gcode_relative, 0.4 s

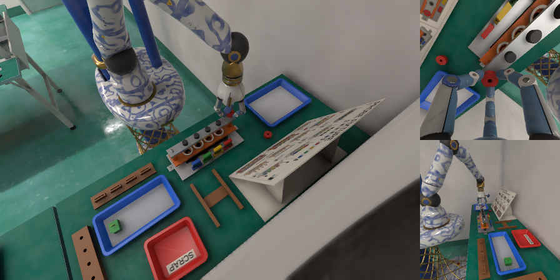R 392 236 130, -1 0 -100, -97 -25 1, 25, tips 0 -21 146, 19 10 146, -17 10 146. Base. Camera 746 -61 678, -46 26 -85, 56 82 -5

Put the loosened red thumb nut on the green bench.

G91 G1 X-2.3 Y2.9 Z18.7 A0.0 B0.0 C-3.0 S10.4
